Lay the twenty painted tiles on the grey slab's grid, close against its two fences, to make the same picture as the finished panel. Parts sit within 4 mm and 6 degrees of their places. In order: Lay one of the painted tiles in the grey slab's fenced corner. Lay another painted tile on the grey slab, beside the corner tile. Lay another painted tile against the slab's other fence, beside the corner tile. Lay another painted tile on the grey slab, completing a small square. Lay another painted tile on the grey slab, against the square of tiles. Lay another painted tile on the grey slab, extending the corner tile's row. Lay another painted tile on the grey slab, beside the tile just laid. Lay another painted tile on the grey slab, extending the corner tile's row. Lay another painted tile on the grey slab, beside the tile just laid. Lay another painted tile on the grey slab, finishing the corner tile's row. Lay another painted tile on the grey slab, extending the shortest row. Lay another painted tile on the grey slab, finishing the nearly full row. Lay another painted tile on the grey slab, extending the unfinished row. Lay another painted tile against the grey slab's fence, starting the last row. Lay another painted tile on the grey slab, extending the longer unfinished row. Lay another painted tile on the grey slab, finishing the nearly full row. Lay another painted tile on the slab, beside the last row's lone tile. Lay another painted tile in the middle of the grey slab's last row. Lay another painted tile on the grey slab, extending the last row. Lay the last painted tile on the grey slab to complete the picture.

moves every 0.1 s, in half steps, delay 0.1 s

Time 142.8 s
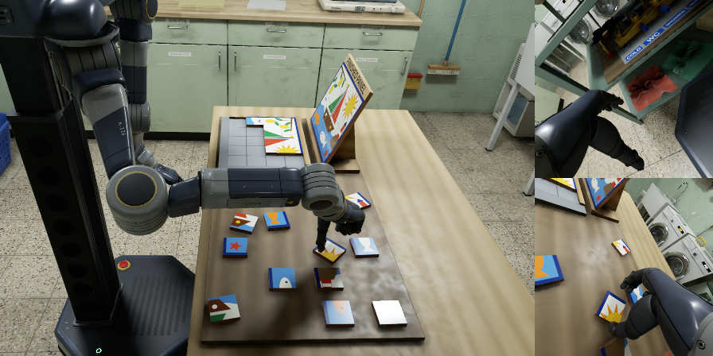C536 R545671421500600500566500575063t515508624i524586625m506586625r490540566l479539559e455618382 L421765565500600500400500495096t515512623i521394624m504394625r487393622l472396602e413657522

hold
R498514502
R500528502500498500500
R500532502
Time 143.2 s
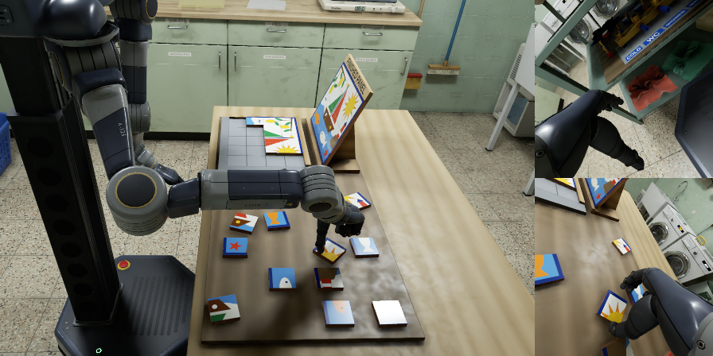C536 R545674421500600500566500575063t515508624i524586625m506586625r490540566l479539559e455620383 L421765565500600500400500495096t515512623i521394624m504394625r487393622l472396602e413657522

R500528502t500504500i500495500m500496500
R498520502t500505500i500494500m500495500
R496510502t500505500m500495500
Rt500505500i500495500m500495500
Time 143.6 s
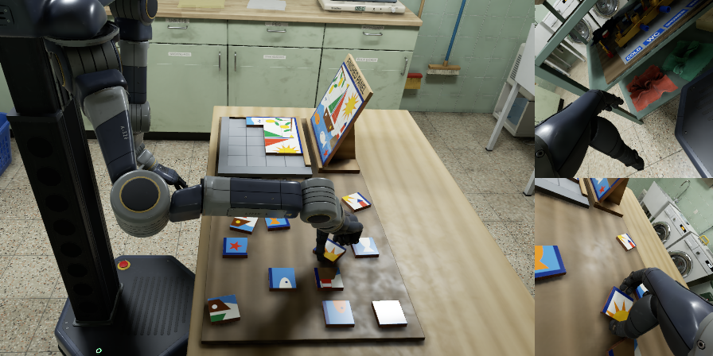C536 R545679421500600500566500575054t515512624i524581625m506582625r490540566l479539559e455622384 L421765565500600500400500495096t515512623i521394624m504394625r487393622l472396602e413657522

R498500502t500504500i500495500m500495500
Rt500499500i500500501m500495500
Rt500503500i500499500m500499500
Rt500509499i500498499m500498499r500500498l500500498
Rt501514499i499494499m500496499r500500497
R498494502l501500497
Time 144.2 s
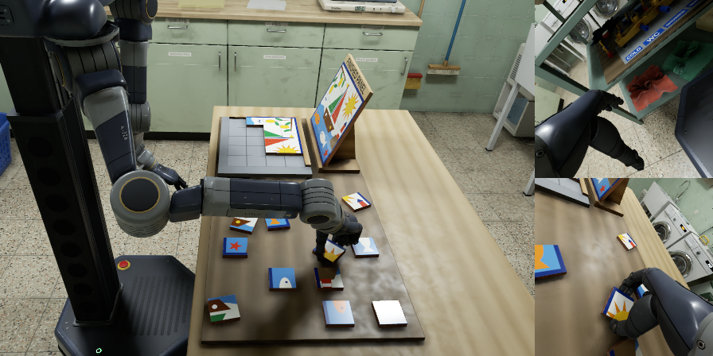C536 R545679421500600500566500575051t515513624i524579625m506580625r490540564l479539558e455622384 L421765565500600500400500495096t515512623i521394624m504394625r487393622l472396602e413657522

R502476502i499493500m500494499r500500497
R510454505500504500500r500500497l501501497e511474491
R527440510500510500500e524462494
R543436515500514500500r500500497l500500498
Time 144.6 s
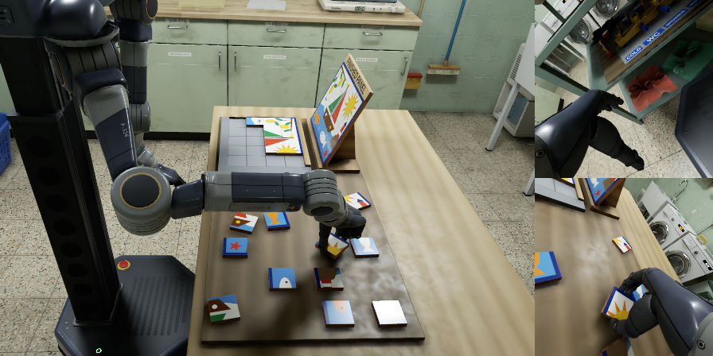C536 R549670422500600500569500572051t515513624i524579626m506579625r490540561l479540555e458617383 L421765565500600500400500495096t515512623i521394624m504394625r487393622l472396602e413657522

R559440524500522500500r500500497l500500498
R570440534500530500500
R569424544500534498500
R565404554500538498500r499501498l500501498e558432526
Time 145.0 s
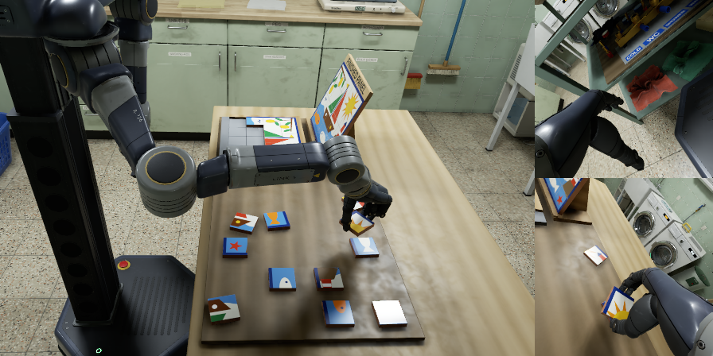C536 R563658428500600500582500558051t515513624i524579626m506579625r491540558l479540553e469608387 L422765565500600500400500495096t515512623i521394624m504394625r487393622l472396602e413657522

R554398570498542498500
R541402583498546500500
R522414598500552500500
R505428611500554498500r500502499l500501499e550434559
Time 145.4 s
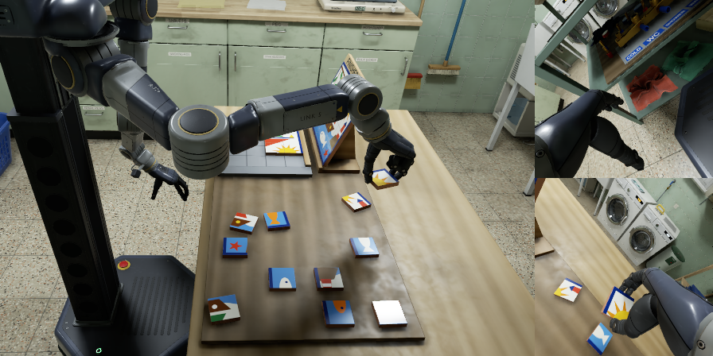C536 R572637445499600499596501527051t515513624i524579626m506579625r490541557l479541551e482593396 L421765565500600500400500495096t515512623i521394624m504394625r487393622l472396602e413657522

R480450619500558498500e546442567
R458474622502562500500e543458577
R441502616502566500500e541478587
R431526610500568500500e538494601
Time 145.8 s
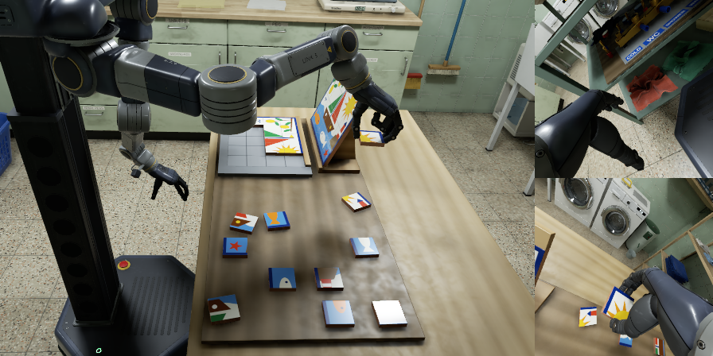C536 R565631471500600500598500482051t515513624i524579626m506579625r490543556l478542551e491583412 L421765566500600500400500495096t515512623i521394624m504394625r487393622l472396602e413657522

R424548597500572500500e533516608
R418564585500576500500e523532614
R417576573502580500500e514544621
R418584563502582500500e502556620
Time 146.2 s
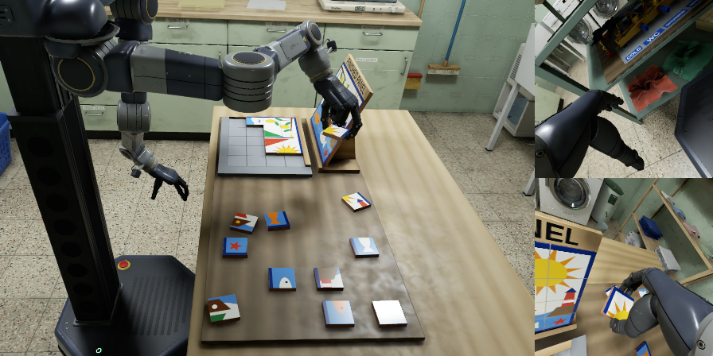C536 R548644490500600500574500433051t515513624i524579626m506579625r490543556l478542551e496589437 L421765566500600500400500495096t515512623i521394624m504394625r487393622l472396602e413657522

R421588551500582500500e489562610
R427588541500580500500e480562601
R440576528500570500500e477552583
R455562519500556500500
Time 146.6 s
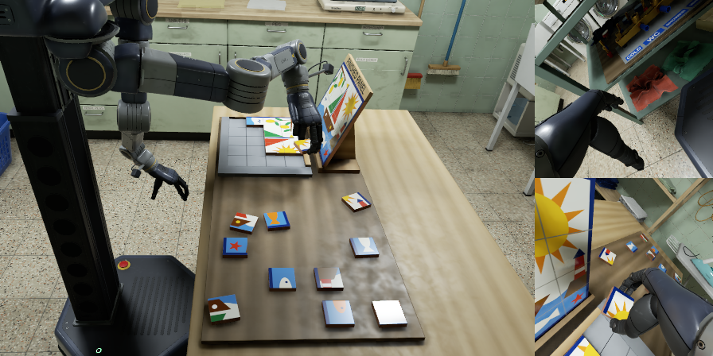C536 R533663500500600499525499403051t515513624i524579626m506579625r490543556l478542551e493602458 L421765566500600500400500495096t515512623i521394624m504394625r487393622l472396602e413657522

R469540510502538500500
R482522505502522500500
R492508501
R496502500500502500500
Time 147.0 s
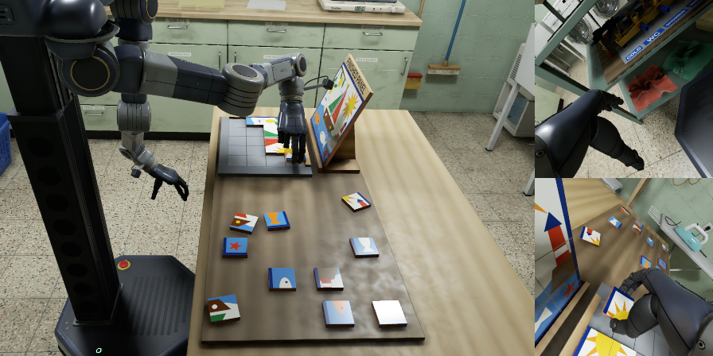C536 R528669502500600500505500400051t515513624i524579626m506579625r490543556l478542551e490606463 L421765566500600500400500495096t515512623i521394624m504394625r487393622l472396602e413657522

hold
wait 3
R500496498t500512498i500494499
R500496496
hold
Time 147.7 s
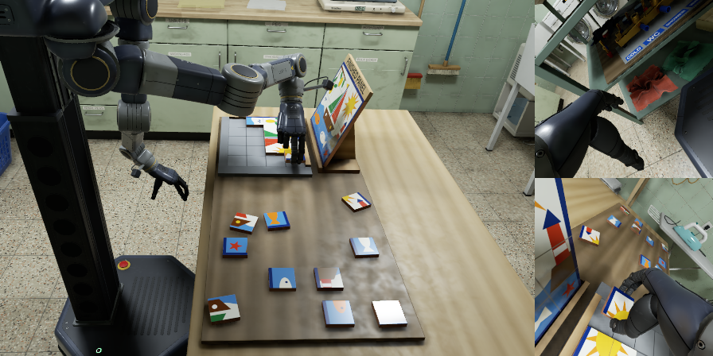C536 R528669502500600500505500400050t515513624i524579626m506579625r490543556l478542551e490606463 L421765566500600500400500495096t515512623i521394624m504394625r487393622l472396602e413657522

hold
hold
R498512500502502500500
R500524500
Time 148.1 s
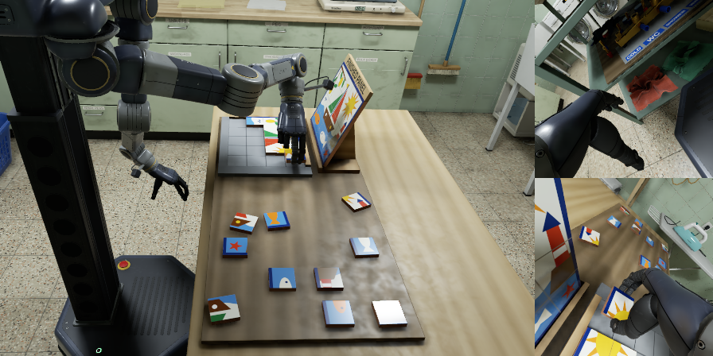C536 R529670502500600500505500400050t515513624i524579625m506579625r490543556l478542551e490606463 L421765566500600500400500495096t515512623i521394624m504394625r487393622l472396602e413657522

R500526500500502500500
R500522500t500509500i500495500m500495499
R500514498t500503500i500498500m500498500
R502508498t500499500i500501500m500501500
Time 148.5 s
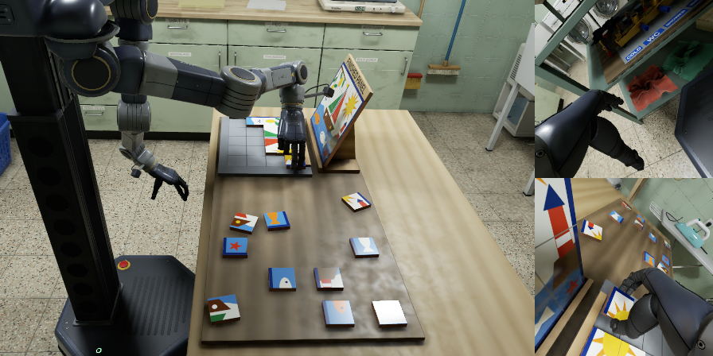C536 R529675502500600500504500400052t515512624i524579626m506579626r490543556l478542551e489608465 L421765566500600500400500495096t515512623i521394624m504394625r487393622l472396602e413657522

R502500498504500500500t500498500i500503500m500502500
R498492498510498501500t500497500i500504500m500504500
R494488496518498501500t500496500i500504500m500505500
R490490493524498502500i500505500m500505500r500500503l500499503
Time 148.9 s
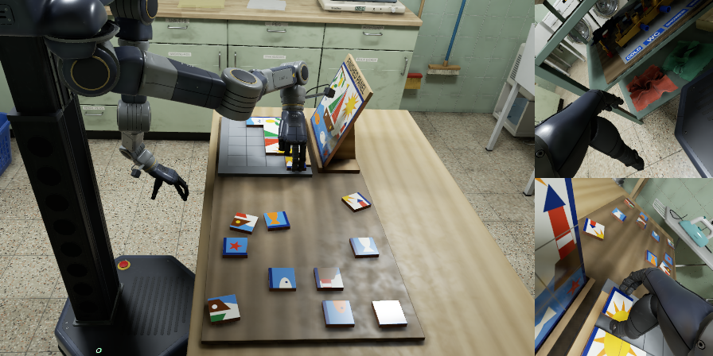C536 R529674502500600507505507400058t514510624i524583626m506583626r490543556l478542551e490609460 L421765566500600500400500495096t515512623i521394624m504394625r487393622l472396602e413657522

R490494501522498501500r500499504e511502453
R493496514516498501500r500498507l501498506
R499498522510500501500r500499504l500499503
R500500526r500501504
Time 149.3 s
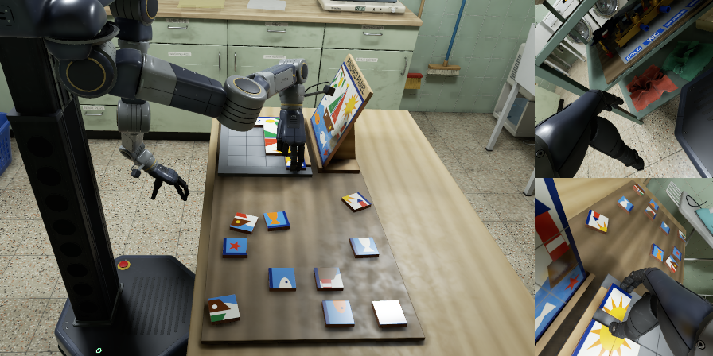C536 R528674505499598520505520402064t514508624i524586626m506586626r490541562l478540556e491609454 L421765566500600500400500495096t515512623i521394624m504394625r487393622l472396602e413657522

R501500522r500500502l500500502
R501498516r500500502
R499498508
Ri499499500r500499501l501500502
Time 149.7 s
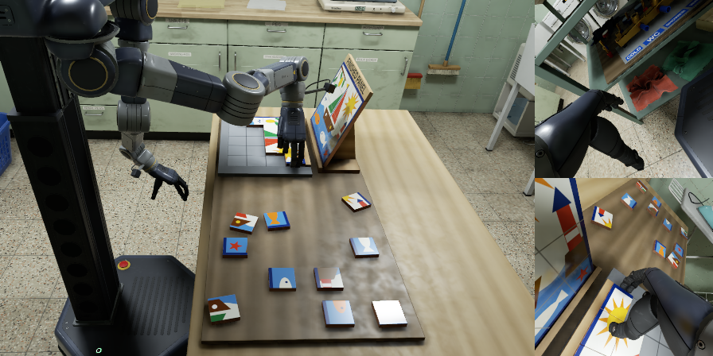C536 R529674509499598520505520402065t514507624i524587626m506587626r490541564l478539558e491608459 L421765566500600500400500495096t515512623i521394624m504394625r487393622l472396602e413657522

Rm500499500r500499501
Rm500498500
Rr500500501
Ri500498500m500498499r500500501
R498498498
R499496490
R501484486498498500500i500498500m500498500
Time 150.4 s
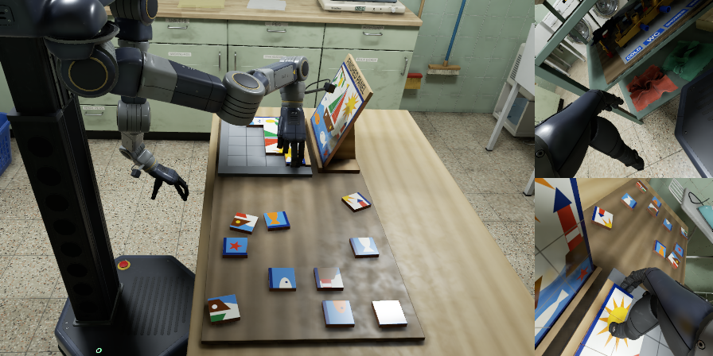C536 R529673508499598520505520402063t514507624i524586625m506586625r490540566l479539559e491609458 L421765566500600500400500495096t515512623i521394624m504394625r487393622l472396602e413657522

R505464484494496500500m500499500
R516456473490492497500i500501500m500500501
R527470450486484497500i500501500m500501500
R529486420482476497500e513484447
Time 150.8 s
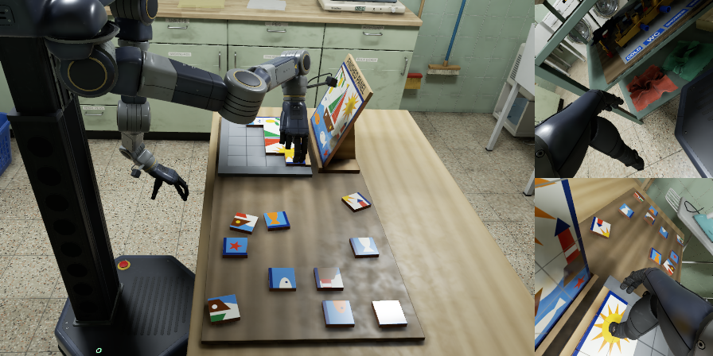C536 R531667503499599515510515402063t514507624i524585625m506585625r490540566l479539559e493605454 L421765566500600500400500495096t515512623i521394624m504394625r487393622l472396602e413657522

R521494391482470497500e514488413
R504498374484470497500e505496384
R482500367488472497500e492500367
R464500367492476497500e479498360
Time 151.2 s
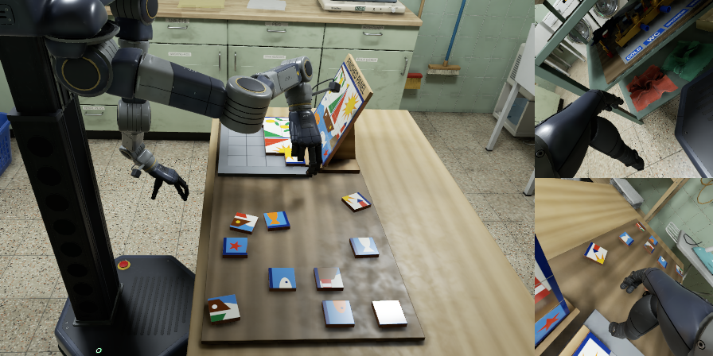C536 R535666479499600502532502405063t514507624i524586625m506586625r490540566l479539559e494604430 L422765566500600500400500495096t515512623i521394624m504394625r487393622l472396602e413657522

R452500371496480500500e463496359
R444500374500484500500e448494364
R440498376500488500500e434490370
R436498376500492502500e423486383
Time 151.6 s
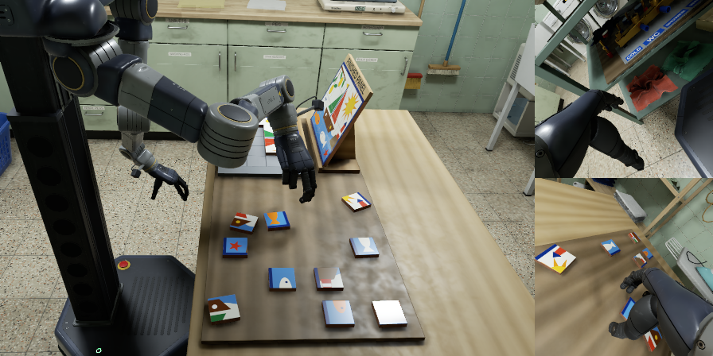C536 R524666451500600500545500411063t514507624i524586625m506586625r490540566l479539559e483602400 L421765566500600500400500495096t515512623i521394624m504394625r487393622l472396602e413657522

R434498378e411482390
R431500379e400476399
R431500379498504500500e391472411
R434498378498510500500e383468422
